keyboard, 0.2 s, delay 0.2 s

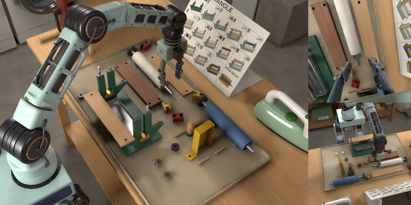R 66 1019 1032, 0 100 -1, 83 1 56, 62. Base. Camera 1112, 0 75 66, 100 0 0

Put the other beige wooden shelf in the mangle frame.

> d10 f12 w9
